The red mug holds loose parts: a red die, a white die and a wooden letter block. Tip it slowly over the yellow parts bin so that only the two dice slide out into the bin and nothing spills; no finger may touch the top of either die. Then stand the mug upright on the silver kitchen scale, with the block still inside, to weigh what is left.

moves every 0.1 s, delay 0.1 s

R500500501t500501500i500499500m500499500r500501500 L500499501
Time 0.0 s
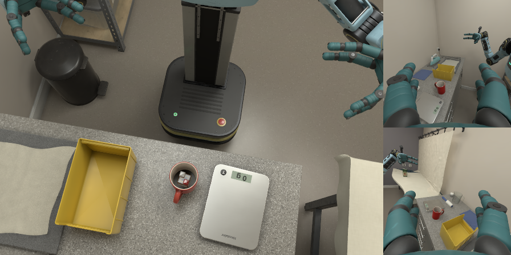C573 R426654352571507430433476430112t519434631i519566631m481566631r481434631e405717423 L571657325402507481481505598112t519566631i519434631m481434631r481566631e616708387

R503504499t500505500i500495500m500495500r500505500
R509510494502501501500
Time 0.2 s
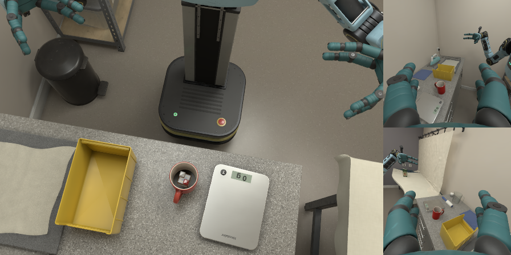C573 R426654352571507430433476430112t519435631i519565631m481565631r481435631e405717423 L571657325402507481481505598112t519566631i519434631m481434631r481566631e616708387

R518520486504502501500i500497500m500497500r500503500 L500500502
R528531479506504502500t500510502i500484503m500484503r500516503
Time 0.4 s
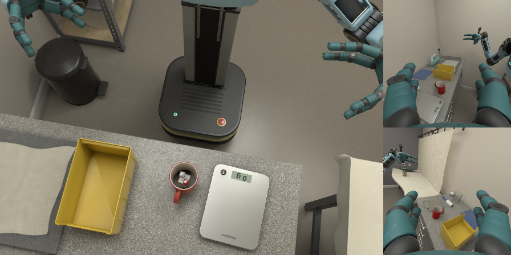C573 R428656351570508429432476430107t519439631i519561631m481561631r481439631e405718423 L571657325402507481481505598112t519566631i519434631m481434631r481566631e616708387

R535540473507505502500t500502501i500497501m500497501r500503501
R539545470508505503500t500512502i500481503m500481503r500519503
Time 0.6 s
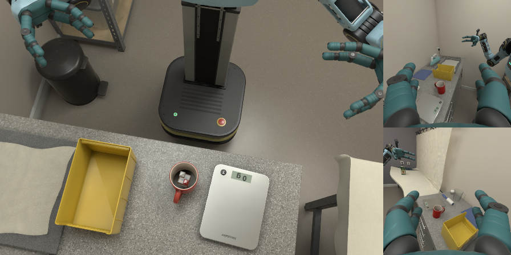C573 R432661346569511428431478431097t519443632i519556633m481556633r481444633e407719424 L571657325402507481481505598112t519566631i519434631m481434631r481566631e616708387

R540547469508505503500t500496499i500506498m500506498r500494498
R540548469509506503500
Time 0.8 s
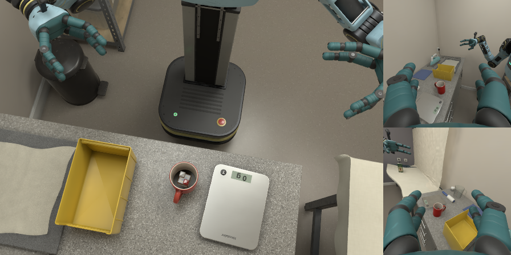C573 R439669341566516427429480432087t519447633i519550634m481550634r481450634e409721426 L571657325402507481481505598112t519566631i519434631m481434631r481566631e616708388

R540548470509506503500
R541549470510506503500t500497499e506504496
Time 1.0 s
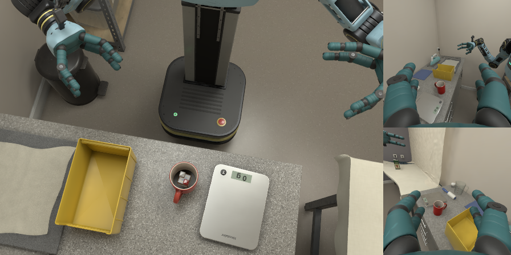C573 R446677335564520426428483433099t519442632i519556632m481556632r481444632e411722428 L571657325402507481481505598112t519566631i519434631m481434631r481566631e616708388

R541549470510507504500e508505489
R541549470511507504500e511507483
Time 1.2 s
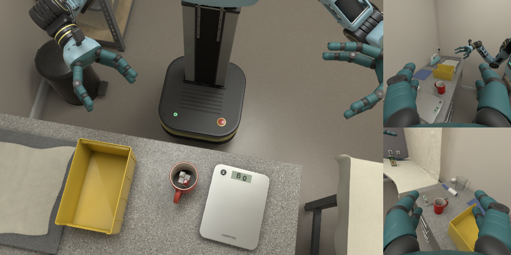C573 R452685330561525425426485435103t519440632i519559631m481559631r481441631e412723428 L571657325402507481481505598112t519566631i519434631m481434631r481566631e616708388

R540550470512508504500e515508479
R540550471512508504500e521509475
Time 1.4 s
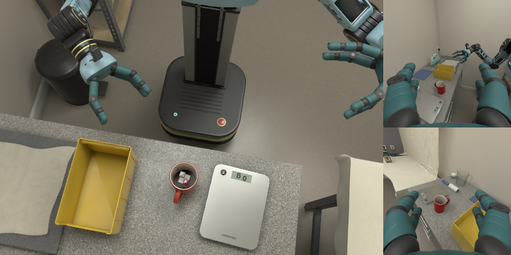C573 R459694324557532424423488437103t519440631i519560631m481560631r481440631e414724425 L571657325402507481481505598112t519566631i519434631m481434631r481566631e616708387

R540550472513508505500e526510472
R540551472514509505500e531510470
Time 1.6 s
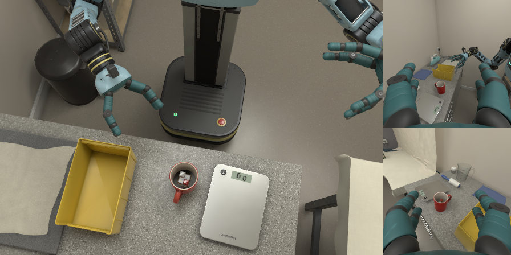C573 R465702319553538424421491440104t519440631i519560631m481560631r481440631e417725421 L571657325402507481481505598112t519566631i519434631m481434631r481566631e616708388

R540551473516510506500e535509468
R539552475518511506500e538507467
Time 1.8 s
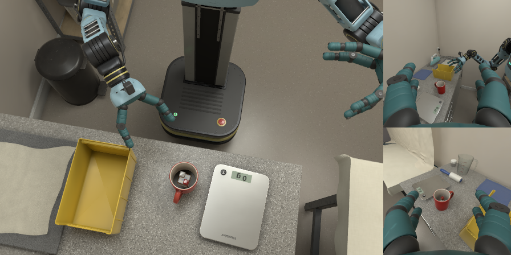C573 R472711314548546425418493443104t519440631i519560631m481560631r481440631e421727417 L571657325402507481481505598112t519566631i519434631m481434631r481566631e616708388

R535549479519512506500e539504468
R530545484519512507500e533500469
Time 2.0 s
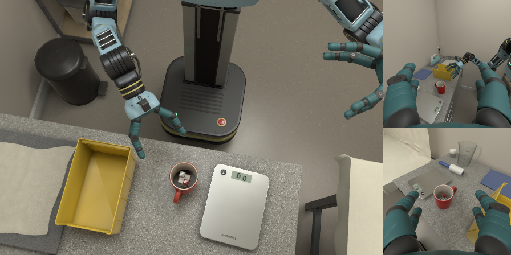C573 R478720309542555428415496448104t519440631i519560631m481560631r481440631e427728411 L571657325402507481481505598112t519566631i519434631m481434631r481566631e616708388

R523535490517511506500e522496472
R514525495514509505500e511494476
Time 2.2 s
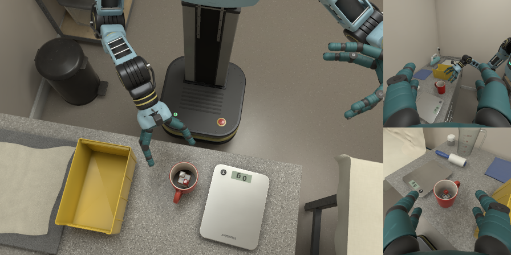C573 R484729306534566432411499455104t519440631i519560631m481560631r481440631e435729404 L571657325402507481481505598112t519566631i519434631m481434631r481566631e616708388

R507515499509506503500e504495484
hold
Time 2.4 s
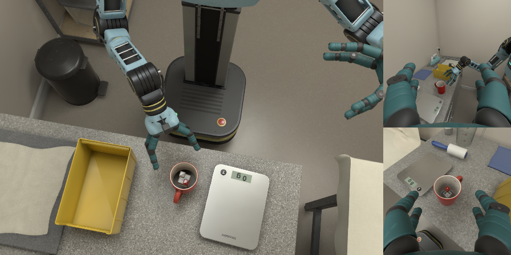C573 R486732306529571435409500458104t519440631i519560631m481560631r481440631e436728401 L571657325402507481481505598112t519566631i519434631m481434631r481566631e616708388

hold
R500500501501500500500
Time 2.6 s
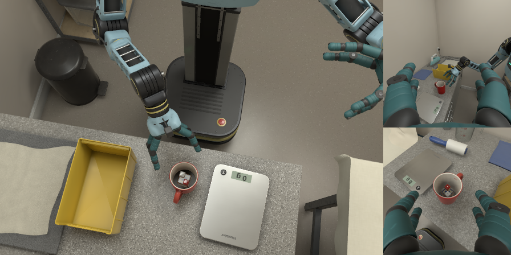C573 R486733306528572436409500459104t519440631i519560631m481560631r481440631e436727401 L571657325402507481481505598112t519566631i519434631m481434631r481566631e616708388

hold
hold
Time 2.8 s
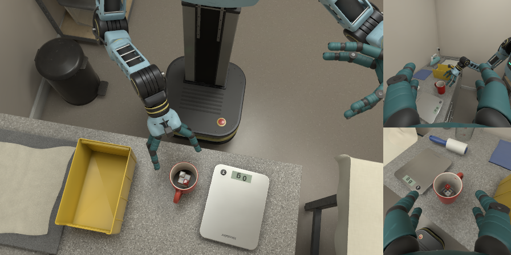C573 R486733306528572437409500459104t519440631i519560631m481560631r481440631e436727400 L571657325402507481481505598112t519566631i519434631m481434631r481566631e616708388

R500503498t500504500i500496500m500496500r500505500 L499499501
R502509494e496497495
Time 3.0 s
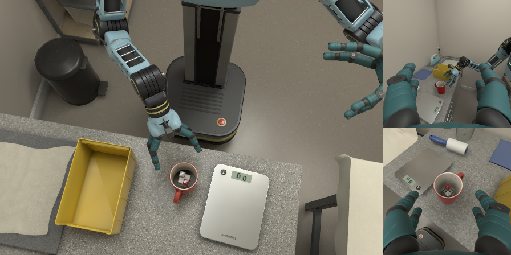C573 R486733305528572437409500459102t519441631i519559631m481559631r481441631e436727400 L571657325402507481481505598112t519566631i519434631m481434631r481566631e616708388

R505518486t500504500i500496500m500496500e491492488
R508526480t500503501i500495501m500495501r500505501e489489483
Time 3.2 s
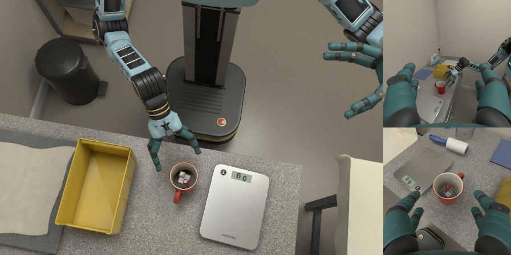C573 R487735304528572437409500459097t519444631i519557631m481557631r481444631e436727400 L571657325402507481481505598112t519566631i519434631m481434631r481566631e616708387

R510531475t500511501i500483502m500483502r500516502e497490482
R510532474t500503500i500495501m500495501r500505501
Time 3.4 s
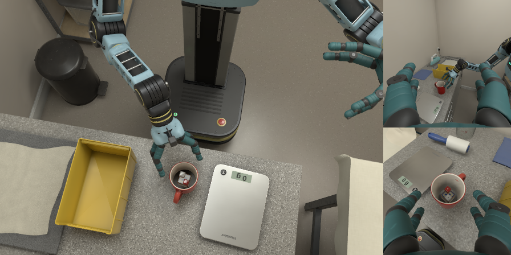C573 R488739300528572437409500459093t519445632i519554632m481554632r481446632e434725397 L571657325402507481481505598112t519566631i519434631m481434631r481566631e616708387

R509526479t500509501i500486501m500486501r500514501
R507518486t500499499i500500499m500501499r500499499
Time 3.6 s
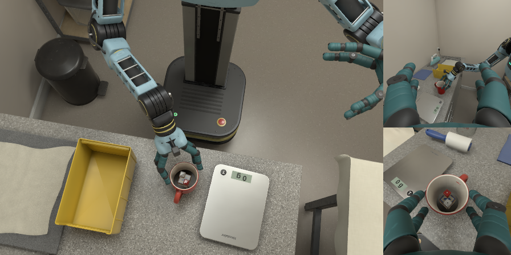C573 R490745296528572437409500459081t519450632i519547633m481547633r481454633e434724394 L571657325402507481481505598112t519566631i519434631m481434631r481566631e616708388

R504510493t500509500i500487499m500487499r500513499
Rt500496499i500508498m500508498r500491498
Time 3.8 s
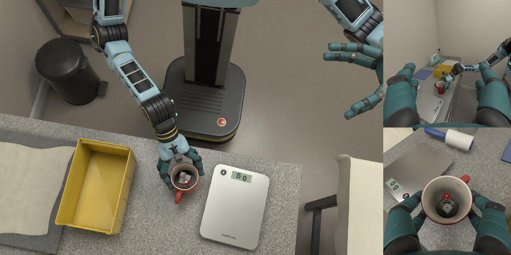C573 R491748293528572437409500459077t519452632i519545633m481544633r481456633e436723392 L571657325402507481481505598112t519566631i519434631m481434631r481566631e616708388

Ri500509498
Rt500501499i500499499m500498499r500502499
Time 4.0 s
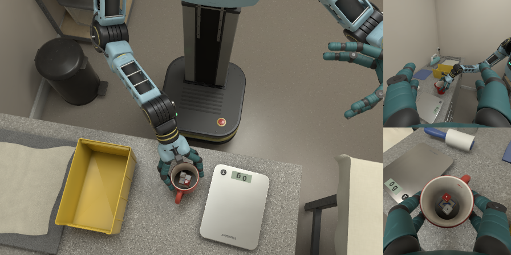C573 R491748293528572437409500459081t519451632i519548632m481547632r481453632e436723392 L571657325402507481481505598112t519566631i519434631m481434631r481566631e616708388

Rt500514499i500479499m500479498r500520499
Rt500524498i500464496m500465495r500535495
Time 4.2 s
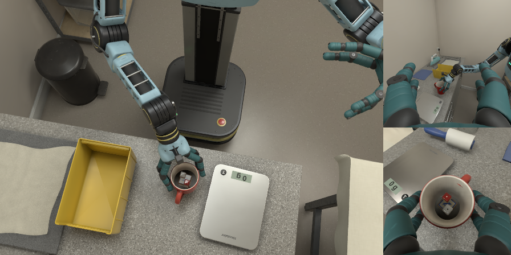C573 R492749293528572437409500459079t519453631i519548631m481546631r481453631e436723392 L571657325402507481481505598112t519566631i519434631m481434631r481566631e616708388

R499499501t500499500i500501500m500501500r500499500
Rt500508500i500488499m500488499r500512499
Rt500517498i500475496m500474496r500526496
R499498501t500525497i500464493m500464492r500536492
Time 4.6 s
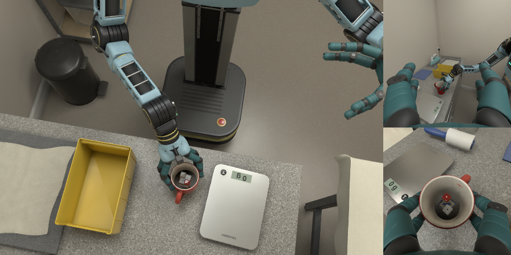C573 R492749293528572437409500459069t519457631i519543631m481541631r481458631e437723392 L571657325402507481481505598112t519566631i519434631m481434631r481566631e616708388

R499491501e495496495
R499481501i500465493e490491490
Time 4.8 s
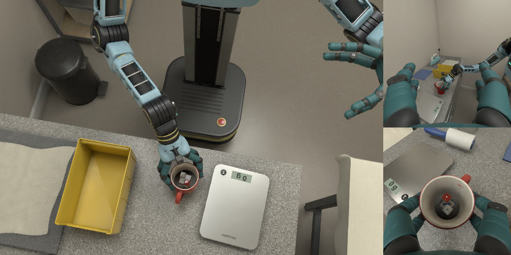C573 R492749293528572437409500459068t519458631i519542631m481541631r481459631e437723392 L571657325402507481481505598112t519566631i519434631m481434631r481566631e616708388

R499464501500500500500t500522497e485484482
R499448501e484478476
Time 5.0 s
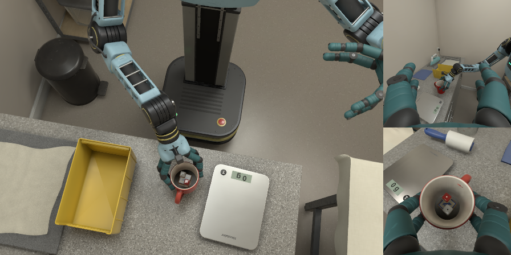C573 R491745292528572437409500459068t519458631i519542631m481541631r481459631e435722391 L571657325402507481481505598112t519566631i519434631m481434631r481566631e616708388

R499436502501500501500e489477473
R500432502e492473471
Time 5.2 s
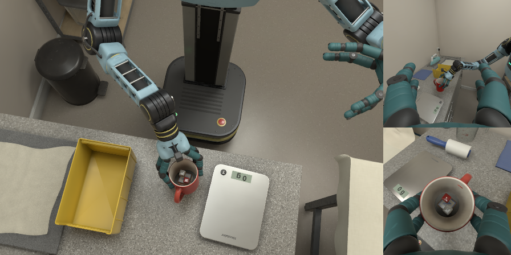C573 R491737292528572437409500459067t519459631i519542631m481540631r481459631e432719387 L571657325402507481481505598112t519566631i519434631m481434631r481566631e616708388

R499439502e492472472
R499451501501500500500e494475477
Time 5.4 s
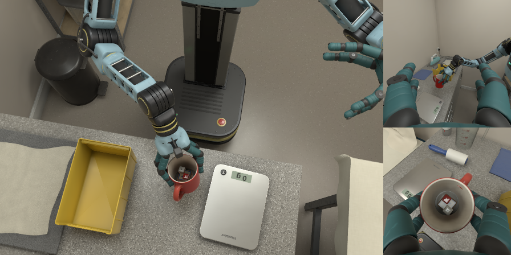C573 R492726293528573437409500459066t519459631i519541631m481540631r481459631e431715383 L571657325402507481481505598112t519566631i519434631m481434631r481566631e616708388

R499469501501500500500
hold
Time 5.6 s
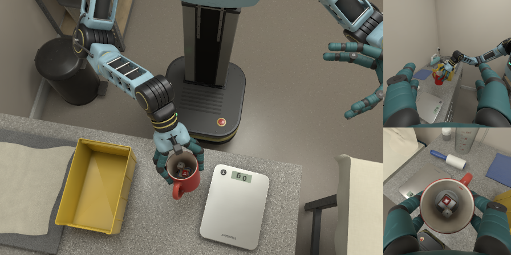C573 R491718292527573438409500459066t519459631i519541631m481540631r481459631e429711379 L571657325402507481481505598112t519566631i519434631m481434631r481566631e616708388

R499493502
hold
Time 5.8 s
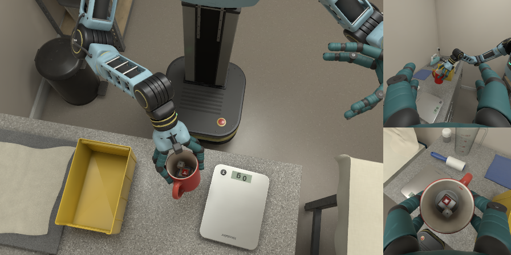C573 R492716292527574438409500459066t519459631i519541631m481540631r481459631e429709377 L571657325402507481481505598112t519566631i519434631m481434631r481566631e616708388

hold
R499498502
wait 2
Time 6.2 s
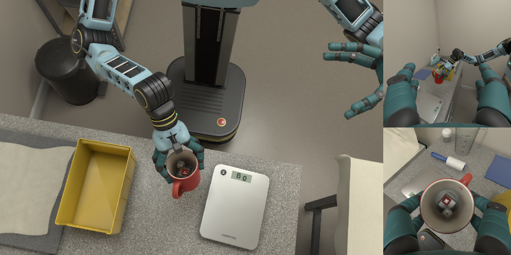C573 R491716293527574438409500459066t519459631i519541631m481540631r481459631e429709377 L571657325402507481481505598112t519566631i519434631m481434631r481566631e616708388

R499498503
R498497503
hold
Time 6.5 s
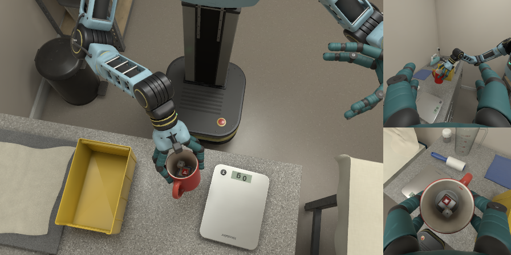C573 R492716293527574438409500459066t519459631i519541631m481540631r481459631e429709377 L571657325402507481481505598112t519566631i519434631m481434631r481566631e616708388

hold
hold
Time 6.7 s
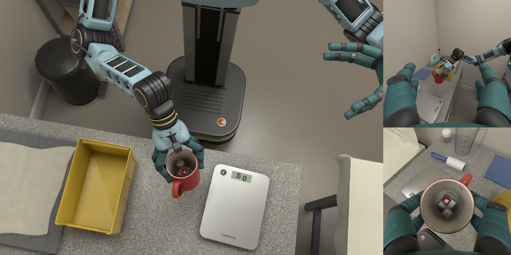C573 R491716293527574438409500459066t519459631i519541631m481540631r481459631e429709377 L571657325402507481481505598112t519566631i519434631m481434631r481566631e616708388

R499506501501500501500
R500516501503500502500
R500532500507500504500
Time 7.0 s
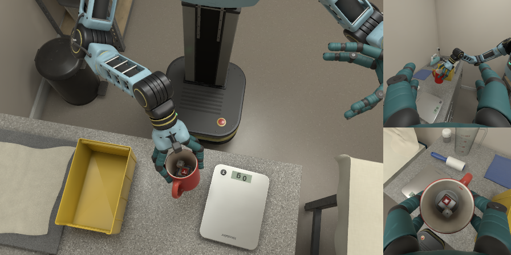C573 R491716293527574439409500459066t519459631i519541631m481540631r481459631e429709377 L571657325402507481481505598112t519566631i519434631m481434631r481566631e616708388

R500544499511500505500
R499551499513500506500
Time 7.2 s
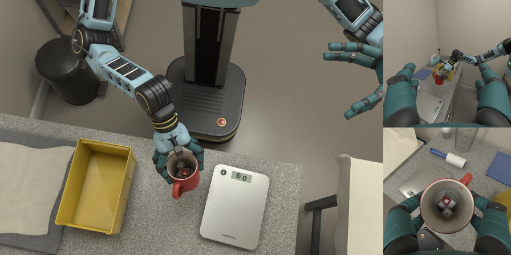C573 R491721293526576441409499459066t519459631i519541631m481540631r481459631e429709377 L571657325402507481481505598112t519566631i519434631m481434631r481566631e616708388

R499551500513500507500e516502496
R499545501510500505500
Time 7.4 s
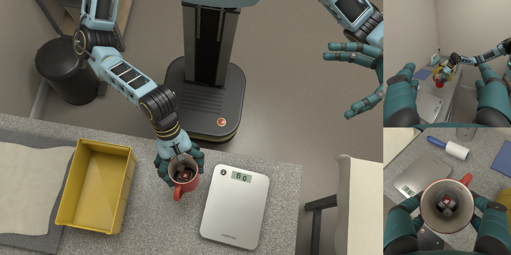C573 R491730292523582447409500459066t519459631i519541631m481540631r481459631e431709377 L571657325402507481481505598112t519566631i519434631m481434631r481566631e616708388

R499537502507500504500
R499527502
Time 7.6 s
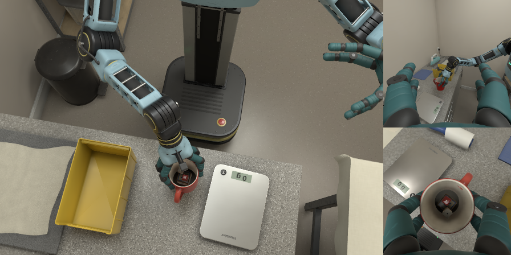C573 R491738292520586453409499459066t519459631i519541631m481540631r481459631e434710376 L571657325402507481481505598112t519566631i519434631m481434631r481566631e616708388

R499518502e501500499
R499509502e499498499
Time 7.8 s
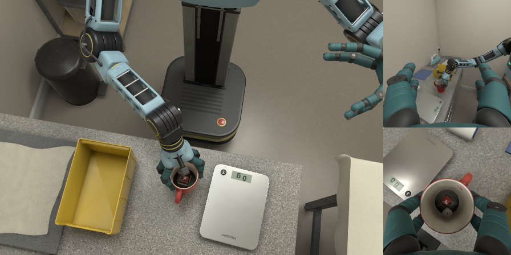C573 R491745292519588456409499459066t519459631i519541631m481540631r481459631e435711376 L571657325402507481481505598112t519566631i519434631m481434631r481566631e616708388

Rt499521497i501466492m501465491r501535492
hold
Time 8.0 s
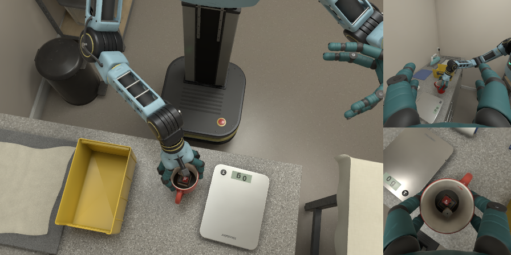C573 R491746292519588456409499459066t519459631i519541631m481540631r481459631e435710376 L571657325402507481481505598112t519566631i519434631m481434631r481566631e616708388

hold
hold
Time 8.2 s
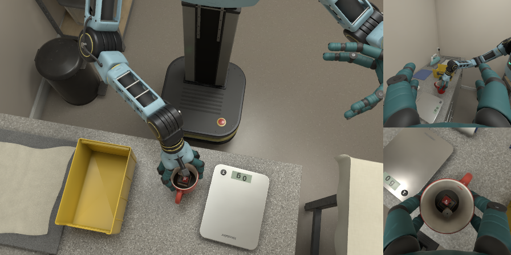C573 R491746292519588456409499459066t519459631i519541631m481540631r481459631e434710376 L571657325402507481481505598112t519566631i519434631m481434631r481566631e616708388

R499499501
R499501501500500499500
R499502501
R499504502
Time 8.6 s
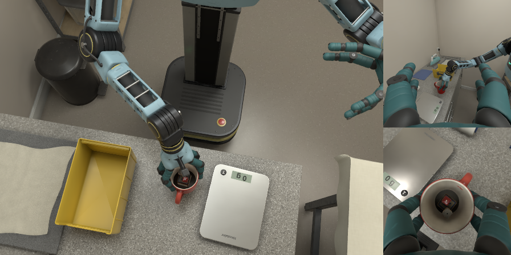C573 R491747292519588456409499459066t519459631i519541631m481540631r481459631e434710376 L571657325402507481481505598112t519566631i519434631m481434631r481566631e616708388

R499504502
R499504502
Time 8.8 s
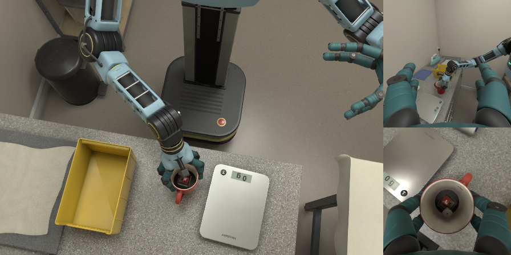C573 R491748292519588456409500459066t519459631i519541631m481540631r481459631e434710377 L571657325402507481481505598112t519566631i519434631m481434631r481566631e616708388

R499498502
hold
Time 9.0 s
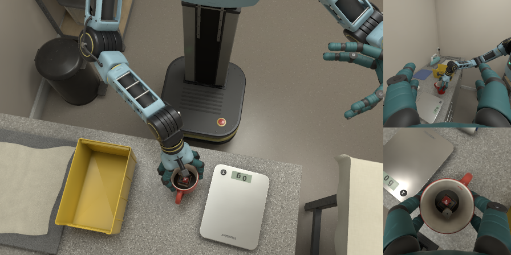C573 R491748292519588456409499459066t519459631i519541631m481540631r481459631e434710377 L571657325402507481481505598112t519566631i519434631m481434631r481566631e616708388

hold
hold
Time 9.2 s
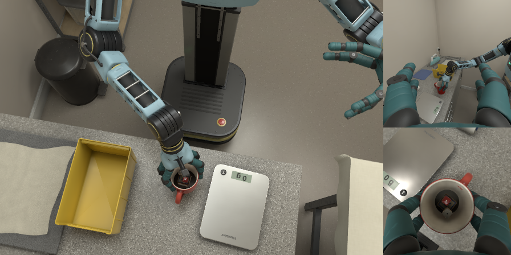C573 R491748292519588456409499459066t519459631i519541631m481540631r481459631e434710377 L571657325402507481481505598112t519566631i519434631m481434631r481566631e616708388

hold
hold
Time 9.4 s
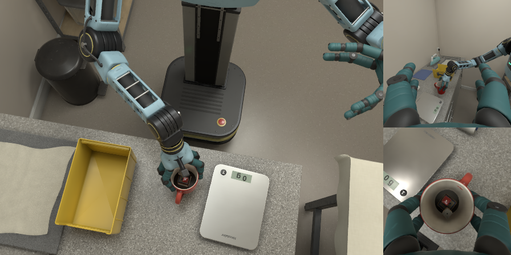C573 R491748292519588456409499459066t519459631i519541631m481540631r481459631e434710377 L571657325402507481481505598112t519566631i519434631m481434631r481566631e616708388

R499499501t500518498i501471495m501470494r501530494
R499499501500500500500t500508500i500488499m500487499r500513499
Rt500499500i500501500m500501500r500499500
Rt500497500i500503500m500503500r500497500
Rt500495500i500504500m500504500r500495500
Rt500490500i500510500m500510500r500490500
